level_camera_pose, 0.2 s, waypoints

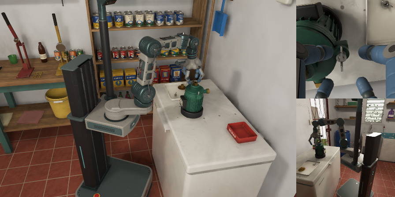R 301 702 1331, 16 98 8, 65 -16 74, 61, tips 0 -40 157, 41 0 157, 0 39 157, -43 0 156. Base. Camera 927, 0 54 84, 100 -1 0
R575676583516598508565484574061t500500500i500500500m500500500r500500500 B500500500

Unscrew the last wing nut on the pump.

R577674584525596513568473568062m500502500r501500501
